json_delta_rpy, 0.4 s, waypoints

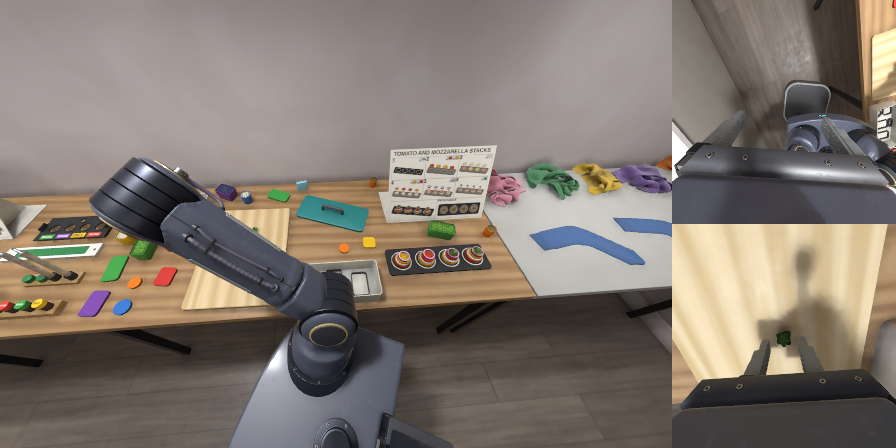R 425 -295 815, 0 0 -100, -93 -36 0, 40. L 335 271 1249, 0 0 -100, 0 -100 0, 110. Base. Head -70 52. Camera -2 -71 1524, 21 -58 -79, -94 -34 0

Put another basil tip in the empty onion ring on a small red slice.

{"right": {"position": {"x": -1.5, "y": -1.4, "z": 0.2}, "rotation": {"roll": 0.1, "pitch": -0.1, "yaw": 0.0}}, "left": {"position": {"x": 0.0, "y": 0.1, "z": -0.1}}, "base": {"forward": 0.0, "left": 0.1, "turn_left": 0.0}, "head": {"pan": 0.1, "tilt": -0.1}}
